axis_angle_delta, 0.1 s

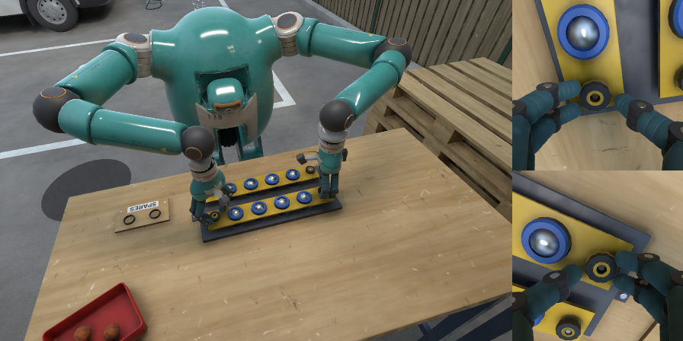R 459 -103 909, 0 -1 -100, 46 -89 1, 28, tips 0 -23 145, 12 24 146, -12 22 146. L 458 207 911, 0 1 -100, -98 22 0, 30, tips 0 24 145, 12 -23 147, -12 -23 146. Base. Camera 924 -73 1493, -70 14 -70, 24 97 -5

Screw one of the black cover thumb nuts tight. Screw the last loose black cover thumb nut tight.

right position: 0.0 -0.1 0.2; rotation: 0.00 0.00 1.00 30.0; gripper: 3.0; thumb: 0.0 -0.2 0.0; index: 0.0 0.0 0.0; middle: 0.0 0.0 0.0
left position: 0.0 -0.2 0.2; rotation: 0.00 0.00 1.00 30.0; gripper: 3.1; thumb: 0.0 0.1 0.0; index: 0.0 -0.1 0.0; middle: 0.0 -0.1 0.0
base: 0.0 0.0 0.0
